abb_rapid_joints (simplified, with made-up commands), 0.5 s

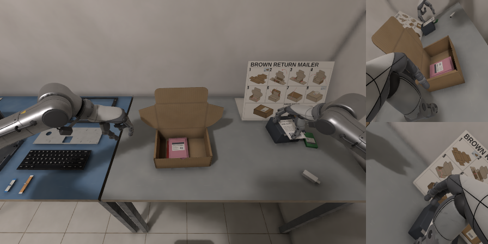R joints 13 65 -16 114 55 -60 18, 594 -429 129, 3 1 -100, 95 30 3, 80, tips 11 3 134, 26 99 135, 7 99 135, -11 44 71. L joints 31 70 -35 130 84 -55 -12, 519 221 173, 3 -8 -100, -37 93 -9, 19, tips 14 -26 134, 17 -76 136, 7 -47 80, -11 -44 71. Torso joints 761. Base. Head 0 47. Camera 134 0 659, 68 0 -73, 0 -100 0
T_ROB_R: MoveAbsJ [12.5,64.7,-16.3,114.4,55.4,-59.9,17.7], v10, fine, tool0;
T_ROB_R: g_MoveTo 79.5;
T_ROB_R: Set_thumb [10.8,3.1,133.8];
T_ROB_R: Set_index [25.7,98.7,135.2];
T_ROB_R: Set_middle [6.6,98.9,135.1];
T_ROB_R: Set_ring [-10.6,43.6,71.1];
T_ROB_L: MoveAbsJ [31.2,69.6,-35.1,129.6,83.7,-55.3,-12.0], v10, fine, tool0;
T_ROB_L: g_MoveTo 19.4;
T_ROB_L: Set_thumb [14.5,-25.8,134.2];
T_ROB_L: Set_index [16.6,-75.9,135.5];
T_ROB_L: Set_middle [6.7,-47.0,80.2];
T_ROB_L: Set_ring [-10.8,-43.5,70.9];
Set_torso [760.9];
Set_base [0.0,0.0,0.0];
Set_head [0.0,46.9];

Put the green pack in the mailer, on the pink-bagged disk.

T_ROB_R: MoveAbsJ [11.0,64.8,-11.2,101.8,50.9,-59.1,24.0], v300, fine, tool0;
T_ROB_R: Set_thumb [10.7,3.1,133.8];
T_ROB_R: Set_index [25.8,99.3,135.2];
T_ROB_R: Set_middle [6.6,99.4,135.0];
T_ROB_R: Set_ring [-10.7,43.7,71.3];
T_ROB_L: MoveAbsJ [31.3,69.6,-35.2,129.6,83.7,-55.3,-12.0], v10, fine, tool0;
T_ROB_L: g_MoveTo 19.7;
T_ROB_L: Set_thumb [14.4,-26.4,134.2];
T_ROB_L: Set_index [16.0,-75.9,135.4];
T_ROB_L: Set_middle [6.6,-47.4,80.1];
T_ROB_L: Set_ring [-10.8,-43.5,71.0];
Set_base [0.0,-0.1,0.0];
